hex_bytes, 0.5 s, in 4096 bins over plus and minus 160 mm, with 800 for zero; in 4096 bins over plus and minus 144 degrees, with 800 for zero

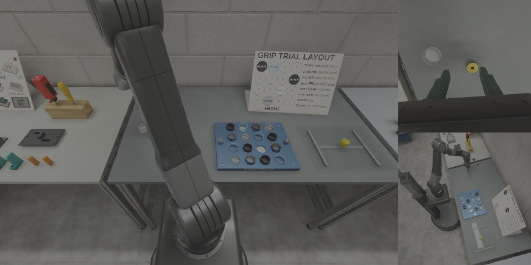R -197 574 585, 1 100 0, 100 -1 0, 52. Base. Head 0 49. Camera 670, 0 75 66, 100 0 0

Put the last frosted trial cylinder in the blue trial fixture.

8C145C9787FE80080086D800800800800800
